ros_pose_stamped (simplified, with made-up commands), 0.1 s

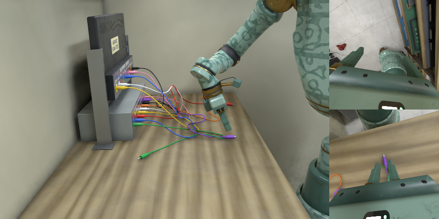R 256 -334 829, -22 29 -93, 80 61 0, 23. L 461 242 885, 0 0 -100, 0 -100 0, 110. Base. Camera 1176 181 1230, -72 -62 -31, -64 77 -5
right_pose: {position: {x: 0.2561, y: -0.3337, z: 0.8288}, orientation: {x: -0.436, y: -0.881, z: -0.081, w: 0.165}}
right_gripper: {position: 0.0226}
left_pose: {position: {x: 0.4611, y: 0.2421, z: 0.8851}, orientation: {x: -1.000, y: 0.000, z: 0.001, w: 0.000}}
left_gripper: {position: 0.1100}
base: {forward: 0.0000, left: 0.0000, turn_left: 0.000}

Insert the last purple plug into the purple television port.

right_pose: {position: {x: 0.2553, y: -0.3321, z: 0.8244}, orientation: {x: -0.437, y: -0.880, z: -0.082, w: 0.165}}
left_pose: {position: {x: 0.4610, y: 0.2419, z: 0.8853}, orientation: {x: -1.000, y: 0.000, z: 0.000, w: 0.000}}
base: {forward: 0.0001, left: -0.0001, turn_left: 0.000}
